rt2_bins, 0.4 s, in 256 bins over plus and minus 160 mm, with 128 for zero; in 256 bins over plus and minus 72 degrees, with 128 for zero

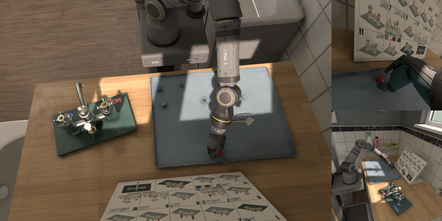R 585 155 866, 24 24 -94, 71 -71 0, 18, tips 13 18 104, 12 61 105, 5 36 62. Base. Camera 747 -16 1600, -42 0 -91, 7 100 -3

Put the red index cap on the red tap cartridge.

0 128 128 124 128 128 128 209 128 131 128 128 126 128 128 128 128 128 128 128
